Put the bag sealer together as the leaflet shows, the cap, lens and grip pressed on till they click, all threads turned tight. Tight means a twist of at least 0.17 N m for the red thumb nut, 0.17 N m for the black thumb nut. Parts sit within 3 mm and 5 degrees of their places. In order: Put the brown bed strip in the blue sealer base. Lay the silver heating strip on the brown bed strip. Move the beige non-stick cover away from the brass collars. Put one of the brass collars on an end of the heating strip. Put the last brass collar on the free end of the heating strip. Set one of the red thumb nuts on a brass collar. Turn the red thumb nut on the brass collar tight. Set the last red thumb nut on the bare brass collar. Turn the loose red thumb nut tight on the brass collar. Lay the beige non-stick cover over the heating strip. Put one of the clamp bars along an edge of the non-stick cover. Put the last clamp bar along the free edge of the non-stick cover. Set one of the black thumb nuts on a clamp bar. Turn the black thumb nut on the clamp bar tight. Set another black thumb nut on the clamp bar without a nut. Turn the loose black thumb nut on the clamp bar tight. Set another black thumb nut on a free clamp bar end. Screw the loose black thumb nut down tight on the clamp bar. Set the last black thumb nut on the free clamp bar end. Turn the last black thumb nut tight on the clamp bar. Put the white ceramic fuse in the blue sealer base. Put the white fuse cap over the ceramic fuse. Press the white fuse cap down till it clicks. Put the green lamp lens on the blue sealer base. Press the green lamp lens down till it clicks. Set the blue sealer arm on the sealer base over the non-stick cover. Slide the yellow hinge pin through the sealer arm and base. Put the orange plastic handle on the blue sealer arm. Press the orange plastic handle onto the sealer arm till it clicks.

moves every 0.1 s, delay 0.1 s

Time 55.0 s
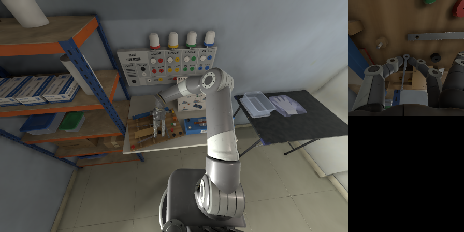C552 R465701389478597496524502403010t500481676i530624658m500514678r470625657e542571346

Rt500505500m500495500
Rt500505500m500495500
Rt500506500m500495500
Rt500502499m500497499
Rt500505497i500499501m500493496r500496503
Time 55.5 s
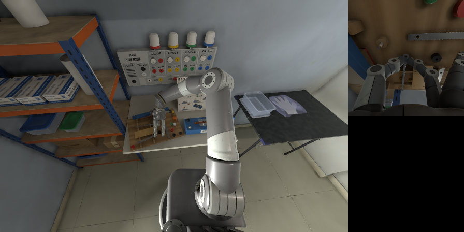C552 R464701389478597497524502403003t500484677i530624658m500510679r470625657e542571346

Rt500507496i500494505m500489494r500493506
Ri500490508m500490495r500493506
Rm500491496r500492506
Rt500507498i500492506r500492506
Ri500492505r500492506
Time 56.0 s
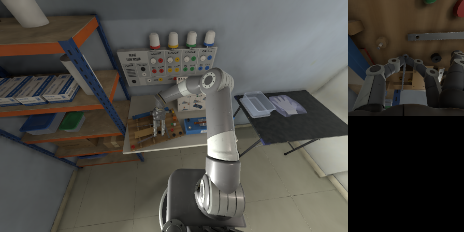C552 R465701389478597496524502403001t500484675i530614666m500509677r470614665e542571346

Ri500492505r500492505
Ri500492505r500492505
Ri500492505r500492505
Ri500493504r500492505
hold
